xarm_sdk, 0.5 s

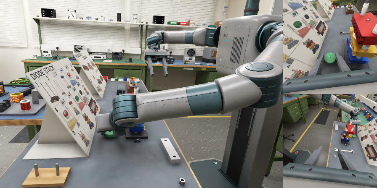R 476 -103 187, 7 76 -64, 100 -9 0, 68. L 765 192 25, 10 -78 -62, -99 -13 0, 48. Camera 820 830 365, -25 -93 -29, -97 24 5
right.set_servo_cartesian([475.9, -102.7, 186.7, -179.9, -50.1, 85.0])
right.set_gripper_position(449)
left.set_servo_cartesian([765.5, 191.8, 24.7, 179.6, -51.4, -82.2])
left.set_gripper_position(321)

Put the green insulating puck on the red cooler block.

right.set_servo_cartesian([475.9, -102.7, 186.8, -179.9, -50.1, 85.0])
left.set_servo_cartesian([785.6, 183.4, 115.0, 180.1, -51.1, -86.8])
left.set_gripper_position(255)
